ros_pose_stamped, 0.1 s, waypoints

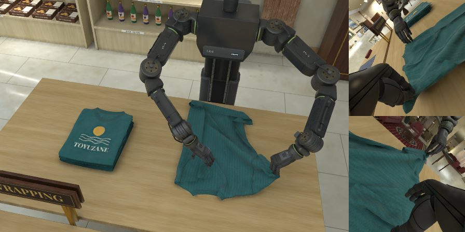R 546 -21 892, 0 -1 -100, 13 99 -1, 64, tips 12 1 104, 18 77 105, 3 77 105, -11 78 103, -23 78 91. L 561 290 936, 0 0 -100, -32 95 0, 0, tips 11 -37 104, 19 -42 106, 2 -40 106, -11 -38 102, -24 -40 92. Base. Camera 1432 15 2055, -69 -13 -71, -20 98 1
right_pose: {position: {x: 0.5459, y: -0.0214, z: 0.8923}, orientation: {x: -0.063, y: -0.998, z: 0.003, w: 0.002}}
right_gripper: {position: 0.0639}
right_thumb: {thumb_x: 0.0125, thumb_y: 0.0009, thumb_z: 0.1045}
right_index: {index_x: 0.0179, index_y: 0.0774, index_z: 0.1054}
right_middle: {middle_x: 0.0033, middle_y: 0.0774, middle_z: 0.1052}
right_ring: {ring_x: -0.0107, ring_y: 0.0776, ring_z: 0.1025}
right_little: {little_x: -0.0226, little_y: 0.0777, little_z: 0.0907}
left_pose: {position: {x: 0.5609, y: 0.2896, z: 0.9362}, orientation: {x: -0.164, y: 0.986, z: -0.001, w: 0.001}}
left_gripper: {position: 0.0000}
left_thumb: {thumb_x: 0.0115, thumb_y: -0.0369, thumb_z: 0.1043}
left_index: {index_x: 0.0185, index_y: -0.0422, index_z: 0.1056}
left_middle: {middle_x: 0.0018, middle_y: -0.0399, middle_z: 0.1059}
left_ring: {ring_x: -0.0107, ring_y: -0.0384, ring_z: 0.1023}
left_little: {little_x: -0.0236, little_y: -0.0399, little_z: 0.0921}
base: {forward: 0.0000, left: 0.0000, turn_left: 0.000}

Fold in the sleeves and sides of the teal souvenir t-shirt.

right_pose: {position: {x: 0.5481, y: -0.0095, z: 0.8844}, orientation: {x: -0.050, y: -0.999, z: 0.003, w: -0.002}}
right_gripper: {position: 0.0636}
right_thumb: {thumb_x: 0.0126, thumb_y: 0.0009, thumb_z: 0.1045}
right_index: {index_x: 0.0179, index_y: 0.0767, index_z: 0.1054}
right_middle: {middle_x: 0.0034, middle_y: 0.0768, middle_z: 0.1052}
right_ring: {ring_x: -0.0106, ring_y: 0.0771, ring_z: 0.1025}
right_little: {little_x: -0.0228, little_y: 0.0791, little_z: 0.0906}
left_pose: {position: {x: 0.5604, y: 0.3010, z: 0.9325}, orientation: {x: -0.177, y: 0.984, z: 0.000, w: 0.000}}
left_thumb: {thumb_x: 0.0178, thumb_y: -0.0710, thumb_z: 0.0827}
left_index: {index_x: 0.0143, index_y: -0.0197, index_z: 0.0932}
left_middle: {middle_x: 0.0051, middle_y: -0.0286, middle_z: 0.0992}
left_little: {little_x: -0.0235, little_y: -0.0398, little_z: 0.0921}
base: {forward: 0.0008, left: 0.0000, turn_left: 0.000}
